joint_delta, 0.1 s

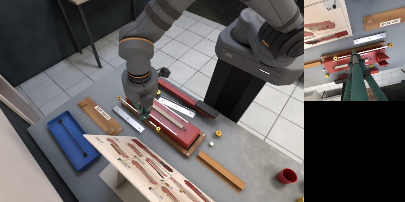R joints -40 76 41 97 -12 48 -78, 505 -132 126, 1 0 -100, 50 -87 1, 8. Torso joints 783. Base. Camera 724 129 665, -42 -42 -80, -68 74 -3

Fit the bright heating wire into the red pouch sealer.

R439562431605505470511492 B500500500
